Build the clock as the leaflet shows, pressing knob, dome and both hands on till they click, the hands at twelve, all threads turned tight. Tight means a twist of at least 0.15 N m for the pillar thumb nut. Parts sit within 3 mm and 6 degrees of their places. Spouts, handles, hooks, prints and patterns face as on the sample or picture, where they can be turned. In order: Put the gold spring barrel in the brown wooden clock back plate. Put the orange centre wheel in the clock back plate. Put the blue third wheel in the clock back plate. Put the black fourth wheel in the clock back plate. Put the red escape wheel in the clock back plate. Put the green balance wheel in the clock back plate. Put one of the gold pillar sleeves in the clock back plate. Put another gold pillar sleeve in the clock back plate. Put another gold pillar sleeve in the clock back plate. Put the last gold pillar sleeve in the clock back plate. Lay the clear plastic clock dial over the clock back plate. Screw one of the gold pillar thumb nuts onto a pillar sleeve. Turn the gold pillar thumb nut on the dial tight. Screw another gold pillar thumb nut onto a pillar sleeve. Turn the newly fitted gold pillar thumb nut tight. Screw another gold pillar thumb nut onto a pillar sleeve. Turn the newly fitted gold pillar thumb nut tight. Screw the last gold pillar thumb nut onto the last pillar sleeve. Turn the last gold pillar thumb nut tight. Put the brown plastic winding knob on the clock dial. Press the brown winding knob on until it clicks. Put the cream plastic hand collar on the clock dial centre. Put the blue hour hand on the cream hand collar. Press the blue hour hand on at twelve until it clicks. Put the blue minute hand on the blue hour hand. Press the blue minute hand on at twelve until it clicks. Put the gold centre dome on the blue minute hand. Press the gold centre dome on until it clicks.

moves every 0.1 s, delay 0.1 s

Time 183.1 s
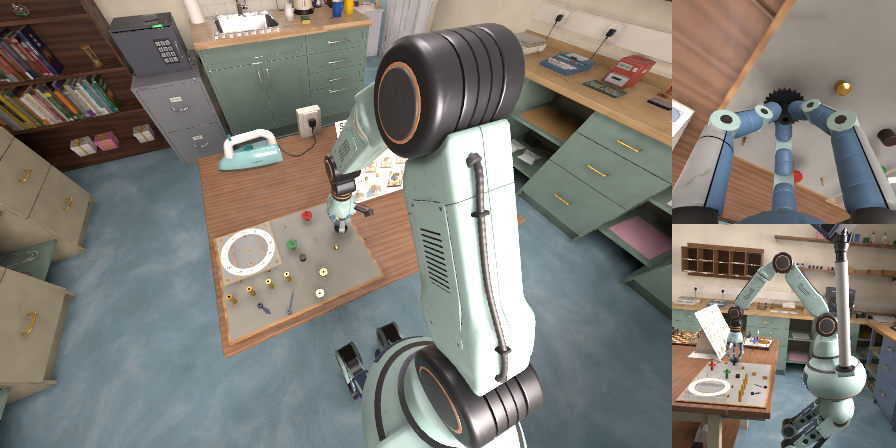C556 R504654360500600500415500447008t500488646i512507647m490505647e525526308 E476555

R513469505500502500500
R526466509500504500500i492495495
R541472514500508500500t500507497i491495495m510495495
R551482518500511499500i490494494m511495494
R554489520499513499500t500508496i489494494
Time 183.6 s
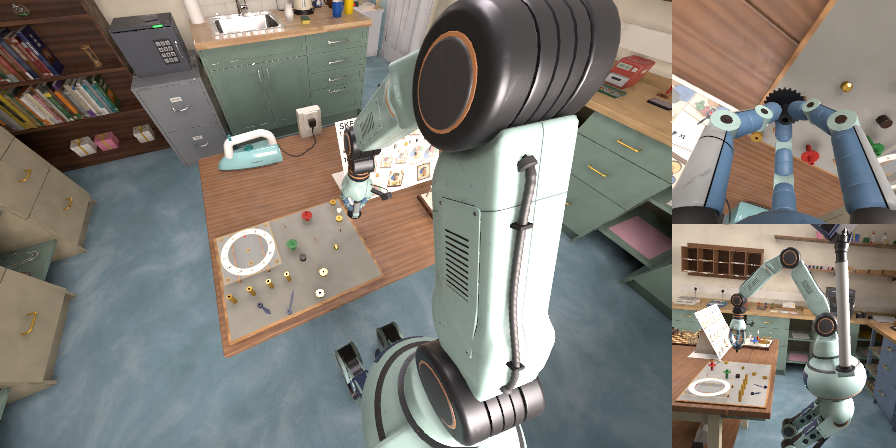C555 R518638365499600500411499455007t500489646i512507646m491505647e532519301 E476555

R556491521500515500500
R557492520500516500500
R556493519500517499500
R557495520500518499500
R556495520500517499500
